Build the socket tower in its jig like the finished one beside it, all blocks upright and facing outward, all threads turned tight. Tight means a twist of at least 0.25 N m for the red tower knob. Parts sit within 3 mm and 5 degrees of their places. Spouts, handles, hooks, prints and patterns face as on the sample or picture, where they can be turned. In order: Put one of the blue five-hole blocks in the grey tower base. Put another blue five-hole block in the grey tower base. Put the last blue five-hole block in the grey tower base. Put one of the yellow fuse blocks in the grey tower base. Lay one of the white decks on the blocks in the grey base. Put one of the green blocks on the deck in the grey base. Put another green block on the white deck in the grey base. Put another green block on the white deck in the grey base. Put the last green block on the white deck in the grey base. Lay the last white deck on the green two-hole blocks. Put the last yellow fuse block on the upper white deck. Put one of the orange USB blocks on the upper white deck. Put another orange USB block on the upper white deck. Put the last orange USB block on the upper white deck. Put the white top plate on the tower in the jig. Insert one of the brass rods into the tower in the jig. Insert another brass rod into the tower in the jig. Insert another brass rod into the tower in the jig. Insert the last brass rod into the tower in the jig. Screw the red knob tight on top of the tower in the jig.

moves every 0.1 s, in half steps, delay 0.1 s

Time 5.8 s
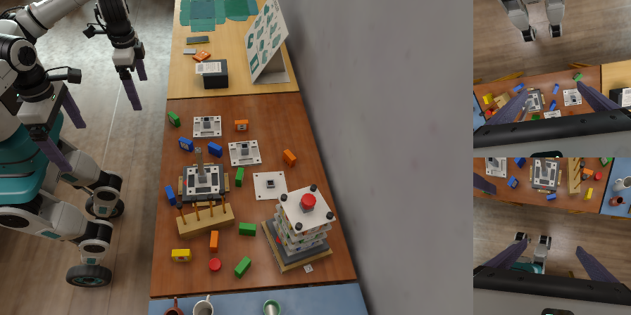C552 R396646371500600500506500400128e371592301 L423658434500600500494500600128e391603501

hold
R500494500 L500494500
R500480500e500482500 L500480500e500482500
R500464500e500464500 L500464500e500464500
R500456500e500456500 L500456500e500456500
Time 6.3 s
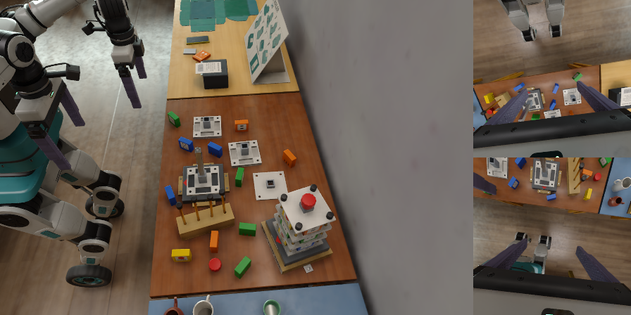C552 R396643371500600500506500400128e371591301 L423654434500600500494500600128e391601501

R500456500e500458500 L500456500e500458500
R500464500e500460500 L500464500e500460500
R500480500e500472498 L500478500e500472502
R500494500 L500494500
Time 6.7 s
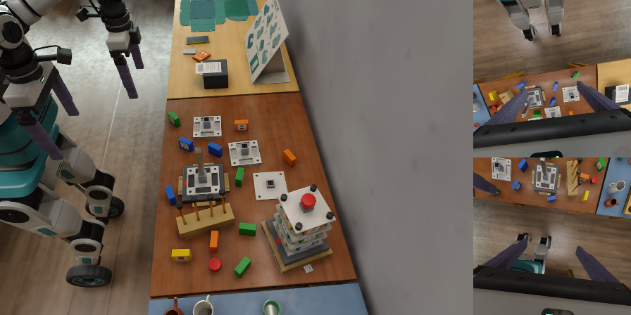C552 R396634371500600500506500400128e371581301 L423646434500600500494500600128e391591501

hold
hold
hold
hold
hold
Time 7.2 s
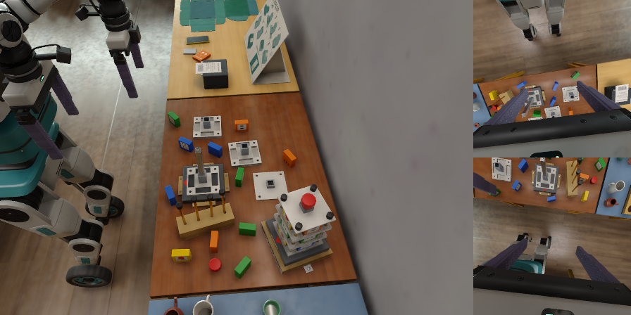C552 R396634371500600500506500400128e371580301 L423646434500600500494500600128e391590501

hold
B501500498
B503500493
B504500490
B504500493
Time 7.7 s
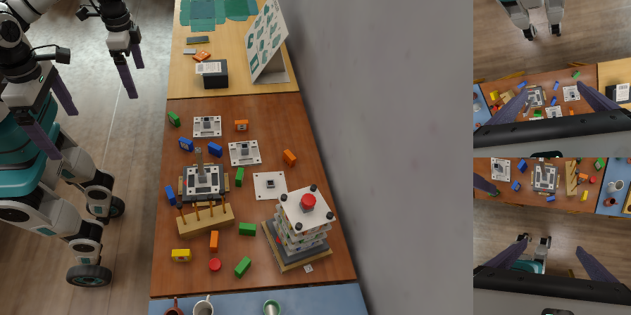C552 R396634369500600500504500400128e370580300 L424646432500600500496500600128e394590500

B508500498
B517500501
B529500501
B541500500
